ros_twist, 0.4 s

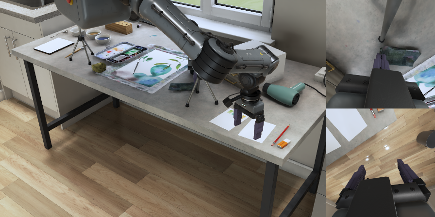R 359 -431 133, 0 0 -100, 0 -100 0, 94. L 528 113 36, -5 4 -100, -82 57 6, 3. Base. Camera -485 -1285 956, 43 73 -53, 85 -52 -4

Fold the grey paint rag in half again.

right_twist: {linear: {x: 0.000, y: 0.000, z: 0.000}, angular: {x: 0.00, y: 0.00, z: 0.00}}
right_gripper: {position: 0.094}
left_twist: {linear: {x: -0.017, y: 0.015, z: 0.030}, angular: {x: -0.11, y: -0.15, z: 0.00}}
left_gripper: {position: 0.000}
cmd_vel: {linear: {x: 0.000, y: 0.000}, angular: {z: 0.000}}
